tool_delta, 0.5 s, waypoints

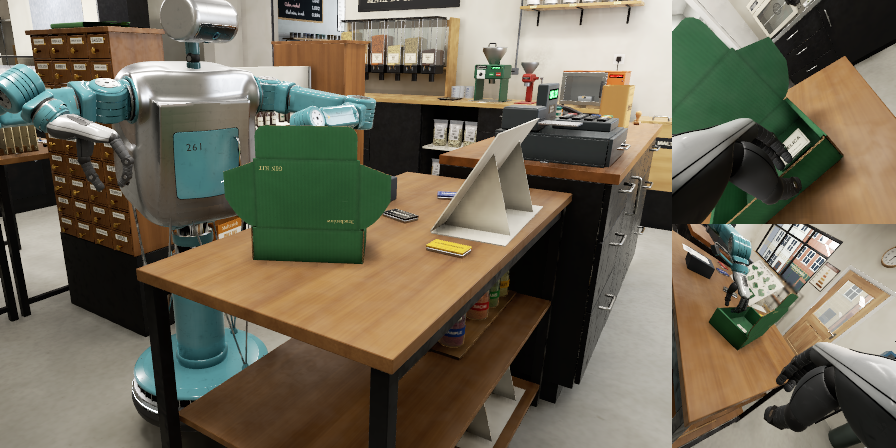R -424 221 975, 21 98 -1, 98 -21 -3, 33, tips 15 23 125, 21 71 126, 4 71 125. L -95 346 1241, 0 100 1, 8 -1 100, 22, tips 15 -29 124, 21 -67 125, 4 -67 125. Base. Camera 425, 0 30 95, 100 0 0

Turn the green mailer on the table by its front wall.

R500500500500500500499t500500500 L500500527500500500484t500494500i500512501m500510500
